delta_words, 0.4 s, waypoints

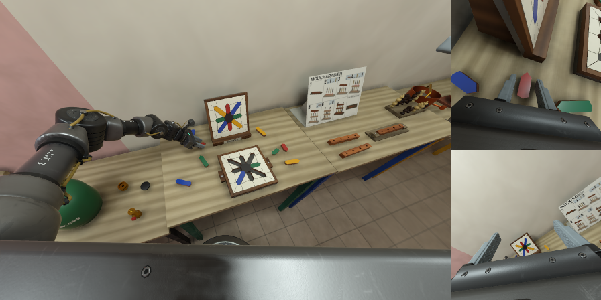R 419 119 290, -24 16 96, 90 41 16, 110. L -138 661 538, 59 77 26, 40 0 -91, 40. Base. Head 1 53. Camera 1486, 0 80 60, 100 0 0

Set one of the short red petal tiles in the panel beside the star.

R right 0 L close 27 B500500500
